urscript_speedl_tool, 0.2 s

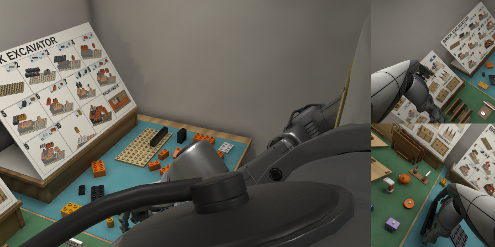R -84 559 497, 0 100 0, -92 0 38, 61, tips 10 -3 134, 16 102 136, 7 47 73, -11 44 65. L -341 211 404, 0 100 0, 77 0 -63, 104, tips 9 10 133, 25 -112 135, 6 -113 135, -11 -113 131. Base. Camera 581, 0 50 87, 100 0 0

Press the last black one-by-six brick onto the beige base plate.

speedl(in_tool([0.000, 0.001, -0.047, 0.00, 0.00, 0.02]), a=5) # right
rq_move(141) # right
set_thumb([0.000, 0.000, 0.000]) # right
set_index([0.000, 0.000, 0.000]) # right
set_middle([0.000, 0.000, -0.005]) # right
set_ring([0.000, 0.003, -0.009]) # right
speedl(in_tool([0.000, 0.000, 0.000, 0.00, 0.00, 0.00]), a=5) # left
rq_move(0) # left
set_thumb([0.000, 0.000, 0.000]) # left
set_index([0.000, 0.000, 0.000]) # left
set_middle([0.000, 0.000, 0.000]) # left
set_ring([0.000, 0.000, 0.000]) # left
set_base([0.000, 0.000, 0.00])
